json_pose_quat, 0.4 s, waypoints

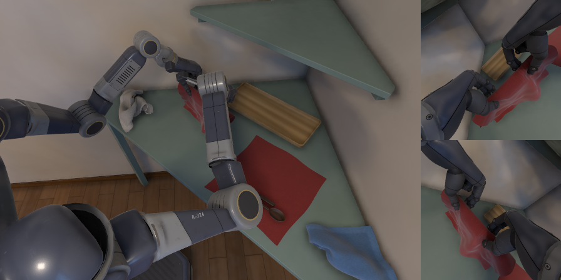R 614 9 130, -4 14 -99, 95 31 0, 9, tips 19 30 125, 24 57 126, 7 49 126, -10 41 58, -21 40 53. L 626 121 131, -5 -13 -99, -93 36 -1, 8, tips 17 -29 125, 24 -55 126, 6 -49 125, -10 -43 56, -22 -42 51. Base. Camera 158 -403 776, 42 42 -81, 66 -75 -5
{"right": {"position": [0.614, 0.009, 0.130], "rotation": [0.057, -0.584, -0.809, -0.043], "gripper": 0.009, "thumb": [0.019, 0.030, 0.125], "index": [0.024, 0.057, 0.126], "middle": [0.007, 0.049, 0.126], "ring": [-0.010, 0.041, 0.058], "little": [-0.021, 0.040, 0.053]}, "left": {"position": [0.626, 0.121, 0.131], "rotation": [0.056, 0.563, -0.823, 0.042], "gripper": 0.008, "thumb": [0.017, -0.029, 0.125], "index": [0.024, -0.055, 0.126], "middle": [0.006, -0.049, 0.125], "ring": [-0.010, -0.043, 0.056], "little": [-0.022, -0.042, 0.051]}, "base": [0.000, 0.000, 0.000]}

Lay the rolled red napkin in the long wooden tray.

{"right": {"position": [0.611, 0.009, 0.129], "rotation": [0.056, -0.584, -0.809, -0.043], "gripper": 0.001, "thumb": [0.017, 0.048, 0.119], "index": [0.023, 0.049, 0.123], "middle": [0.006, 0.041, 0.122], "ring": [-0.011, 0.043, 0.056], "little": [-0.022, 0.042, 0.051]}, "left": {"position": [0.623, 0.121, 0.129], "rotation": [0.056, 0.563, -0.824, 0.042], "gripper": 0.000, "thumb": [0.016, -0.047, 0.120], "index": [0.022, -0.047, 0.123], "middle": [0.005, -0.043, 0.122], "ring": [-0.010, -0.044, 0.056], "little": [-0.021, -0.041, 0.051]}}
